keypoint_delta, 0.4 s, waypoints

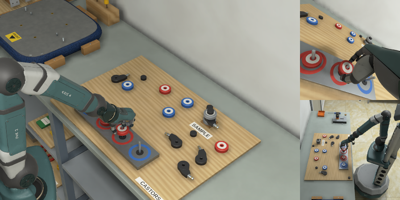R -99 1192 1203, -8 99 15, 88 0 47, 27, tips 15 17 124, 15 73 125, 7 45 63. Base. Camera 1264, 0 66 75, 100 0 0

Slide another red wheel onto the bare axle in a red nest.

R501526500512500506484500492t501511498i501490498m500500500 B500500500
